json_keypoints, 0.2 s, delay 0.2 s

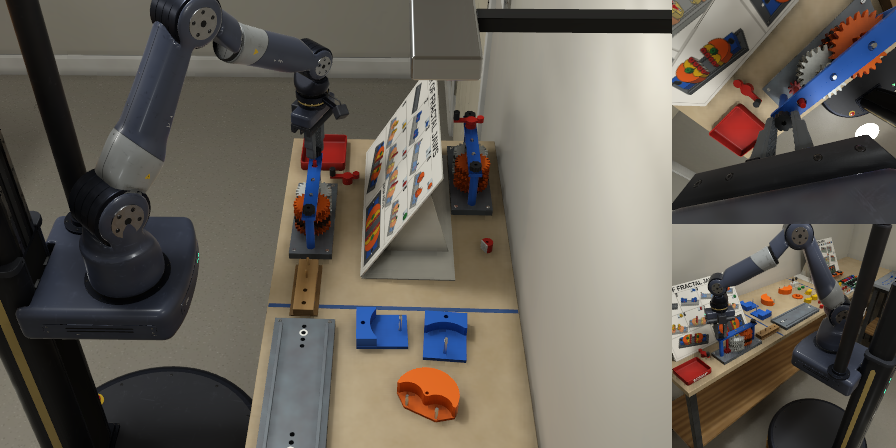R 403 349 928, 0 0 -100, -44 -90 0, 23. Base. Camera 527 -1120 2022, -4 75 -67, 100 4 -2
{"arm": {"points": [403.1, 349.2, 1048.3, 412.2, 368.4, 928.3, 393.3, 330.1, 928.3]}, "base": [0.0, 0.0, 0.000]}

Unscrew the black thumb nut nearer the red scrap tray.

{"arm": {"points": [404.7, 348.2, 1048.8, 396.6, 366.1, 928.9, 413.0, 332.0, 928.7]}, "base": [0.2, 0.0, 0.000]}
